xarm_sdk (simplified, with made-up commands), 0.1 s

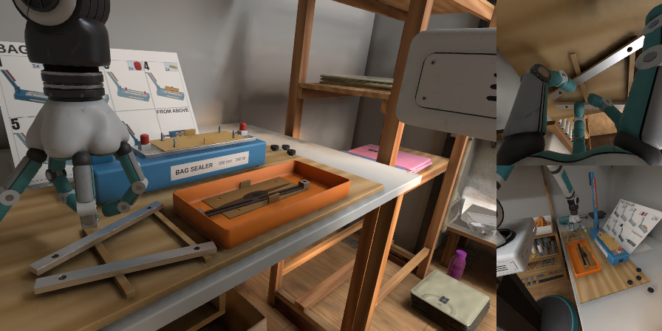R 424 424 61, 0 0 -100, -92 -39 0, 28, tips 0 -22 132, 112 -36 129, 13 17 132, -13 18 133, -109 -35 133. Base. Camera 34 494 264, 72 -61 -33, -63 -78 6
arm.set_servo_cartesian([423.9, 424.0, 61.3, 179.8, 0.1, -66.9])
arm.set_gripper_position(150)
arm.move_thumb(0.0, -21.9, 132.1)
arm.move_index(112.5, -36.3, 128.9)
arm.move_middle(13.0, 17.4, 132.5)
arm.move_ring(-13.2, 17.8, 132.7)
arm.move_little(-109.1, -35.3, 132.6)
base.move(0.0, 0.0, 0.0)

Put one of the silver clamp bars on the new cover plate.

arm.set_servo_cartesian([424.6, 423.5, 45.7, 179.8, 0.1, -66.9])
arm.move_index(112.2, -36.4, 129.2)
arm.move_middle(13.1, 17.5, 132.4)
arm.move_ring(-13.3, 17.9, 132.7)
arm.move_little(-113.7, -36.6, 128.2)
base.move(0.0, 0.1, 0.0)
